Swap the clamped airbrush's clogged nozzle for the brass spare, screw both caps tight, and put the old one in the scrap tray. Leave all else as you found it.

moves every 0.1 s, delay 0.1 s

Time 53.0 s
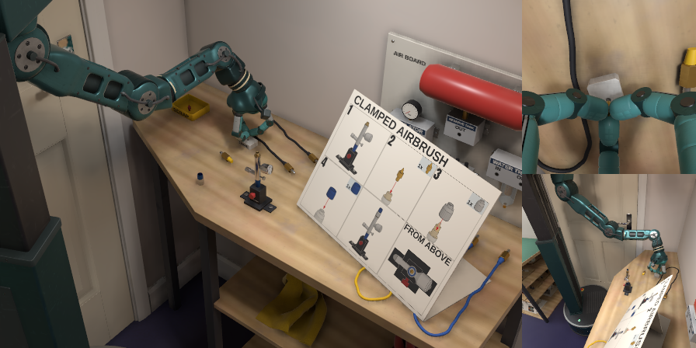C539 R486783636500600501400500499003t500490636i508505636m491505637e427720584

R505470463500505501500
R506471457499506501500t500510492i486491487m514491487
R506473456499506500500
R506475456499506500500t500511491i485491486m515491486
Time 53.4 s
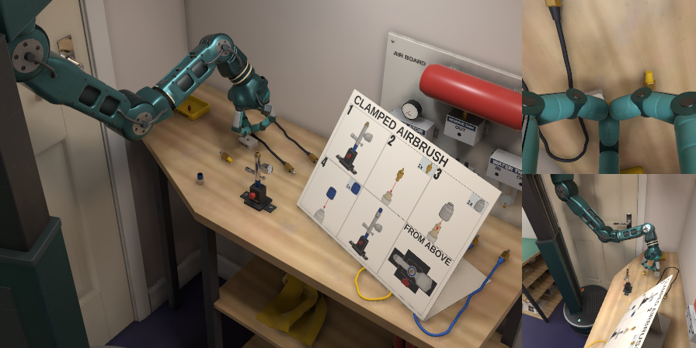C539 R488770622500600501400500505003t500490636i508505636m491505637e426727576

R507475456499507500500t500512491i484490486m516490485
R507475455499508501500
R507477454500508501500t500513490i483490484m517490484
R507478454500508501500
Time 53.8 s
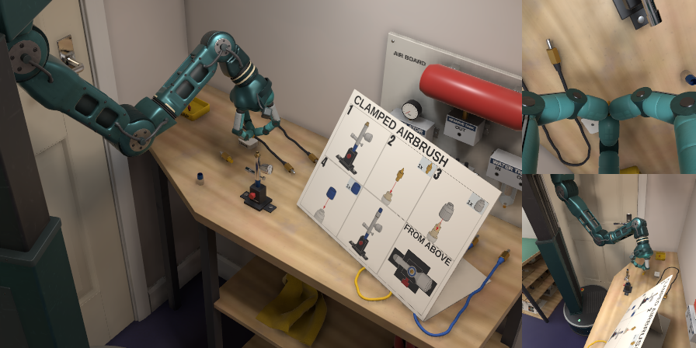C539 R490759604500600501401500515003t500490636i508505636m491505637e426730568

R506479456499508500500t500514489i482489483m518489483
R505484461499507500500i482489482m519489482
R504491470499506500500
R503496483
